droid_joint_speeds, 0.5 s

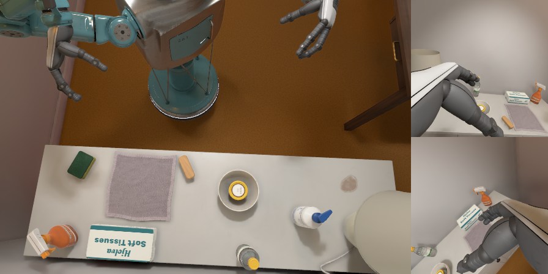R joints 62 123 19 121 111 -100 145, 331 -398 1273, 84 25 -49, 3 -91 -41, 91, tips 15 -6 124, 21 99 126, 4 101 125. L joints 101 34 -27 95 95 -83 57, 509 104 1261, -16 -79 -59, -93 32 -18, 96, tips 15 12 123, 21 -106 124, 4 -106 125. Torso joints 187. Camera 741 -331 1893, -21 14 -97, 57 82 0

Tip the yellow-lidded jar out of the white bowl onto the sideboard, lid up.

[0.12, -0.42, -0.24, 0.43, -0.53, 0.23, -0.27, 0.50, 0.000, 0.037, 0.001, 0.000, -0.035, 0.001, 0.000, -0.034, 0.000, 0.00, 0.00, 0.00, 0.00, 0.00, 0.00, 0.00, 0.00, 0.000, 0.000, 0.000, 0.000, 0.000, 0.000, 0.000, 0.000, 0.000, 0.000]
